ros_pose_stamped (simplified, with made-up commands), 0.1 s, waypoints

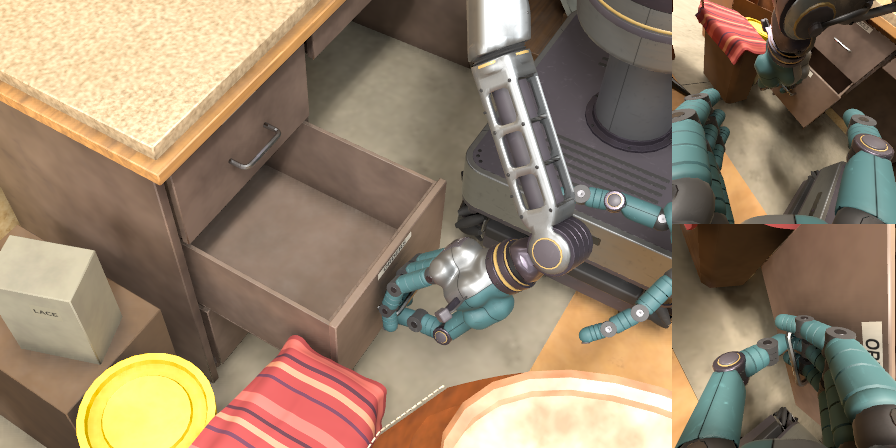R 746 -149 361, 24 -62 -75, -22 -79 58, 0, tips 0 -5 228, 37 -2 228, 0 13 235, -37 10 234. L 573 89 484, 51 -80 -30, -64 -59 49, 202, tips 0 120 232, 37 -117 234, 0 -117 234, -37 -117 234. Camera 1483 238 1696, -50 -35 -79, -55 83 -3
right_pose: {position: {x: 0.7458, y: -0.1490, z: 0.3612}, orientation: {x: 0.933, y: -0.067, z: 0.150, w: 0.319}}
right_gripper: {position: 0.0000}
right_thumb: {thumb_x: 0.0000, thumb_y: -0.0048, thumb_z: 0.2276}
right_index: {index_x: 0.0368, index_y: -0.0017, index_z: 0.2282}
right_middle: {middle_x: 0.0000, middle_y: 0.0133, middle_z: 0.2347}
right_ring: {ring_x: -0.0368, ring_y: 0.0105, ring_z: 0.2335}
left_pose: {position: {x: 0.5732, y: 0.0886, z: 0.4842}, orientation: {x: 0.786, y: -0.187, z: 0.424, w: 0.410}}
left_gripper: {position: 0.2017}
left_thumb: {thumb_x: 0.0000, thumb_y: 0.1196, thumb_z: 0.2318}
left_index: {index_x: 0.0368, index_y: -0.1169, index_z: 0.2345}
left_middle: {middle_x: 0.0000, middle_y: -0.1169, middle_z: 0.2345}
left_ring: {ring_x: -0.0368, ring_y: -0.1169, ring_z: 0.2345}

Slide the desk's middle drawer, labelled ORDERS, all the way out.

right_pose: {position: {x: 0.7455, y: -0.1193, z: 0.3659}, orientation: {x: 0.933, y: -0.071, z: 0.153, w: 0.319}}
right_thumb: {thumb_x: 0.0000, thumb_y: 0.0120, thumb_z: 0.2177}
right_index: {index_x: 0.0369, index_y: -0.0018, index_z: 0.2282}
right_middle: {middle_x: 0.0000, middle_y: -0.0023, middle_z: 0.2281}
right_ring: {ring_x: -0.0369, ring_y: -0.0030, ring_z: 0.2280}
left_pose: {position: {x: 0.5729, y: 0.0877, z: 0.4846}, orientation: {x: 0.785, y: -0.187, z: 0.424, w: 0.411}}
